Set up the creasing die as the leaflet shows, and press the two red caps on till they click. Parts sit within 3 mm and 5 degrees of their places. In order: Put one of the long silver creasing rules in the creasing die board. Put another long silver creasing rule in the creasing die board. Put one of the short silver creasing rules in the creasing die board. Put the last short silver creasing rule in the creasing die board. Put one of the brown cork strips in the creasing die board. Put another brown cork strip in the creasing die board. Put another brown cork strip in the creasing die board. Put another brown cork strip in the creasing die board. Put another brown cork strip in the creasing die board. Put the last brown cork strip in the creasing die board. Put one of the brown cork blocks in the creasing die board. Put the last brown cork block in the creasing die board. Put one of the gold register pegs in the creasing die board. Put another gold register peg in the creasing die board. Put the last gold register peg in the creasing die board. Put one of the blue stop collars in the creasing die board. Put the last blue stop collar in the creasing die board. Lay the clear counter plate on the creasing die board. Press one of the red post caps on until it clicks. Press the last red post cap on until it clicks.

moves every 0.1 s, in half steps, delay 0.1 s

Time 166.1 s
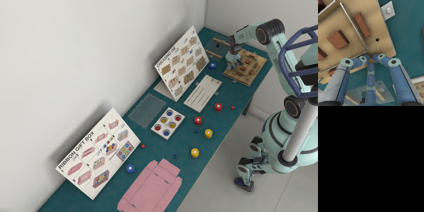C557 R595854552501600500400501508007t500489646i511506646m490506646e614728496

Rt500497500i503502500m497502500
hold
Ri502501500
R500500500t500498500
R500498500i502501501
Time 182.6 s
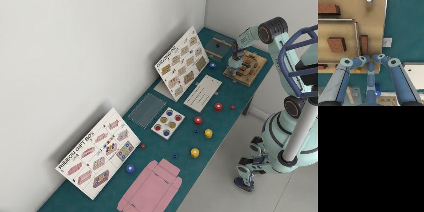C557 R597854540500600500408500461007t500488646i510505646m491505646e614721491

Rt500499500i501500500m499500500
Rt500497500i503501500m498502500
Rt500497500i503501500m498502500
Ri502501500
hold
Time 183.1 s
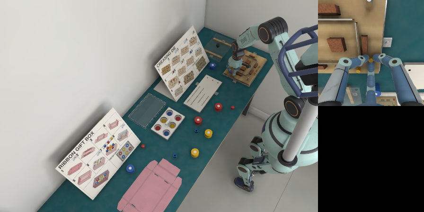C557 R597854540500600500408500461013t500485646i513507646m488507646e614721491

R500498500m499500500
R500496500
R500482500m499500500
R499468497t500496500i504503500m496502500
R491460486t500492500i507505500m492504500
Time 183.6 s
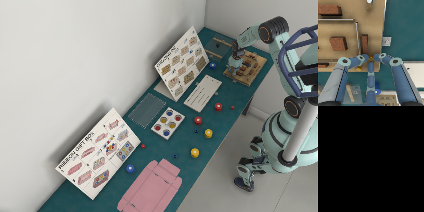C557 R597850540500600500408500461016t500483646i514507646m487508646e615718490

R480462469500498500500
R463472445500496500500
R448486421498494499500
R436496406498494499500
R432500397500494500500
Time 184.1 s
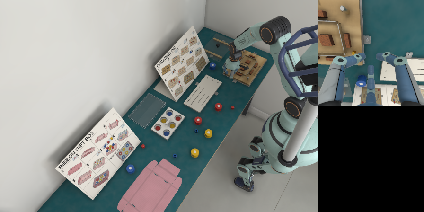C557 R586844523500600500410501457031t500476646i520512646m480511646e610710479

R433500395499492502500
R433500395499492502500
R431500394497494501500
R428500395497494501500
R429500393498492499500
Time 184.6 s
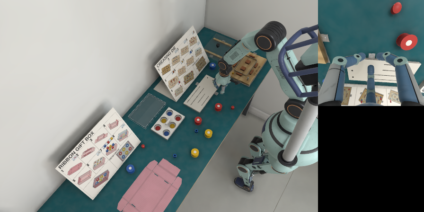C557 R567844494500600501413500452031t500476646i520512646m480511646e600707464

R431502394500492500500
R431502394499494502500
R431500394497494501500
R431500394497492501500
R431500394497492501500
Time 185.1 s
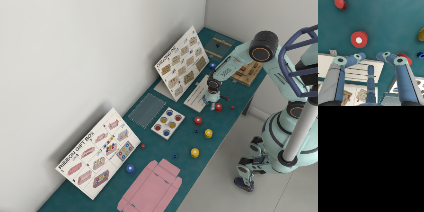C557 R548844465501600501416501445031t500476646i520512646m480511646e591707450

R430500396499494502500
R432500397499494502500
R437506404497494501500
R444510417497494501500
R459514440
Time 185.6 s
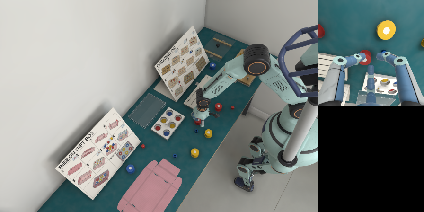C557 R531845439501600501419501441031t500476646i520512646m480511646e581712436

R475516465499498502500
R490514484
R496508495
hold
hold
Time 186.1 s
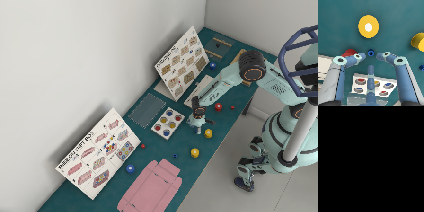C557 R527848434500600500420500440031t500476646i520512646m480511646e578715434

hold
R500502500
R500508500
R500520500
R498534499
R500540500
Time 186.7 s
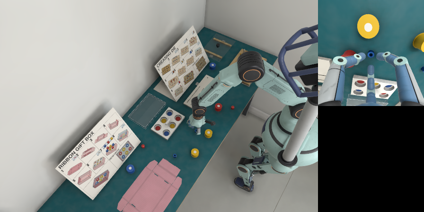C557 R527852434500600500420500440031t500476646i520512646m480511646e576717434

R500538500t500505500i496497500m504498500
R500524500t500511500i491494500m510495500
R500512500t500509500i493496500m507496500
Rt500503499i495497498m505497498
Rt500506496i490495494m510494494
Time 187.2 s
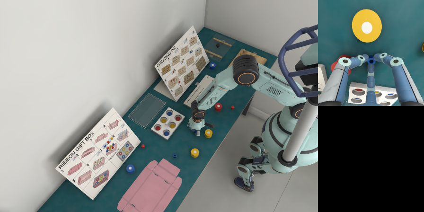C557 R527858434500600500420500440016t500484647i514508647m486508647e573721434

Rt500511494i485491491m515491491
Rm515493492
hold
hold
R500498500m513494493
